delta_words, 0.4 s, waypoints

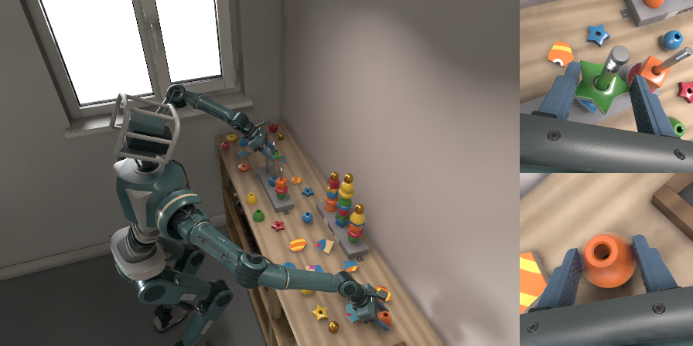R 378 1134 635, 68 72 -15, -22 -1 -98, 52. L 35 951 1309, 67 72 -17, -24 0 -97, 50. Base. Camera 1166, -2 63 78, 100 3 0

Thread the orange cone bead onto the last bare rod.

R left 40 up 44 away 54 ccw 2 close 10 L left 1 down 79 tipaway 0 close 9 B500500500
